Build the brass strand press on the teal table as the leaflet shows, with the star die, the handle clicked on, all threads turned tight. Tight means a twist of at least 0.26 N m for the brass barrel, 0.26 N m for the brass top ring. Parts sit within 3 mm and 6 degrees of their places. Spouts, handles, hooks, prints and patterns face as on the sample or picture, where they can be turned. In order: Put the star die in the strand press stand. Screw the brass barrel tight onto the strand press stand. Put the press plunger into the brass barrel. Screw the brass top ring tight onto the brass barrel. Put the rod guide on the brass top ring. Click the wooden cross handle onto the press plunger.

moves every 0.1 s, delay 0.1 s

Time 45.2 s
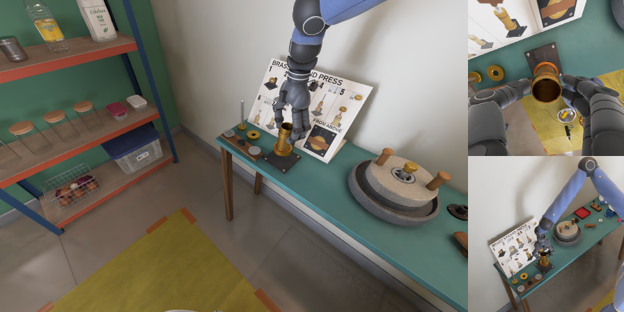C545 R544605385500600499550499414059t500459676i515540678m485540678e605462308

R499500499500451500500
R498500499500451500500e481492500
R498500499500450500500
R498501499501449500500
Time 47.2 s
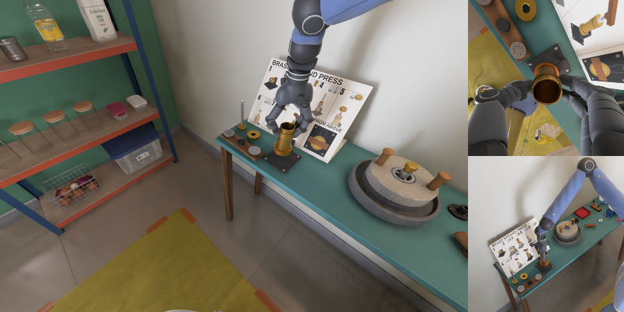C545 R544605385501600500599499511044t500466676i515533678m485533678e608465309

R499500498500549500500
R499500498500549501500
R498500498500549501500e512519509
R498500498500549500500
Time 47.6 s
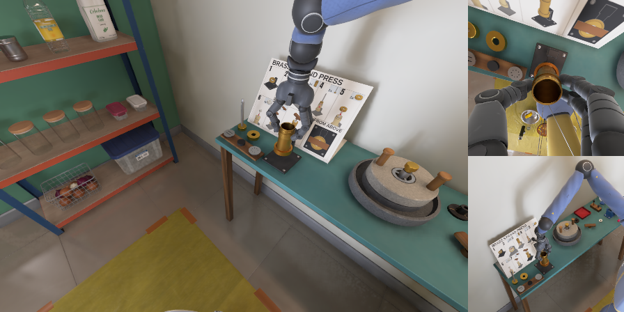C545 R544605385500600500581500441044t500466676i515532678m485533678e615472312

R498500498500550500500
R498500498500549500500e511518508
R498500497500549500500
R498500497500549500500e509517507
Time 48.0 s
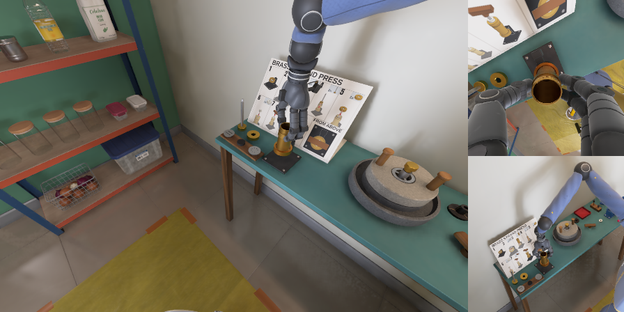C545 R544606385500600499520499402044t500466676i515532678m485532678e620478314

R498500498501549500500
R498500498501549500500
R498500498500549500500e508517507
R498500498500549500500
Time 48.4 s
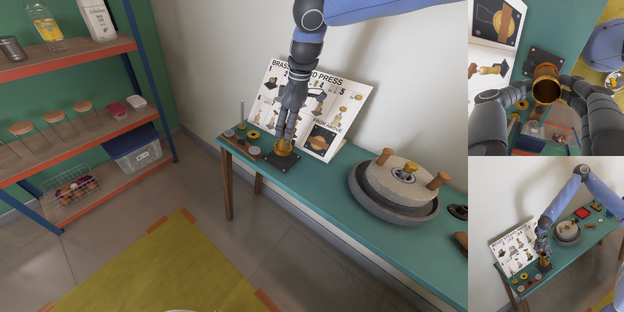C545 R545606385500600500448499415044t500465676i515532678m485532678e624485316

R497500498500544500500e501506504
R497500498500538500500
R497500498501531500500e501507504
R498500499501525500500
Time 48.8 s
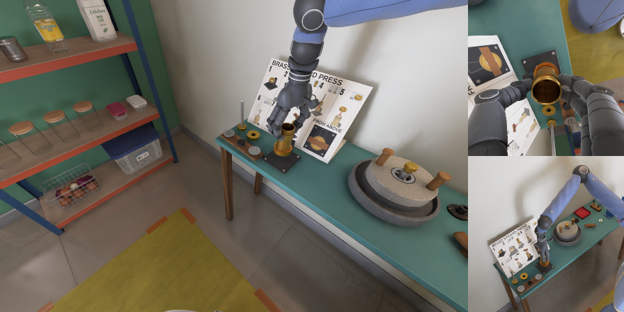C545 R545606385499600500408499462044t500465676i515532678m485532678e626488317

R498500499500523500500
R498500499500522500500
R497500499500522500500e499504503
R497500499500522500500e493493500
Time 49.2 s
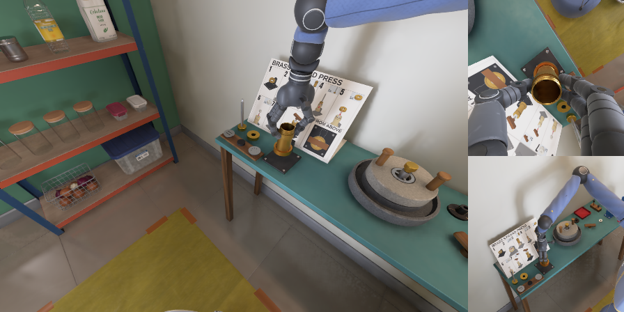C545 R545606385499600500400499496044t500465676i515532678m485532678e628491317

R497500499500522499500e493492500
R498500499500522500500
R498500499500522500500
R498500499500522500500e501507504
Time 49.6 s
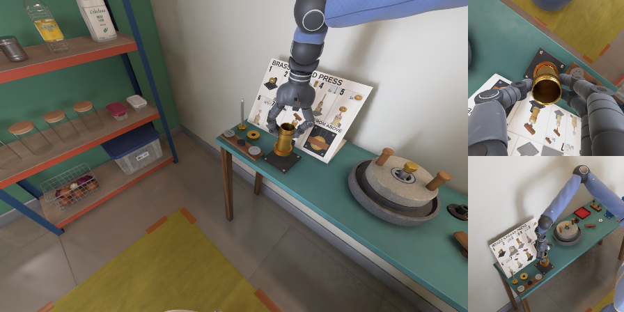C545 R545606385499600500404499529044t500466676i515532678m485532678e627488317

R498500499500523500500
R498500499500523500500
R498500499500522500500e500506504
R498500499500522500500e494494500
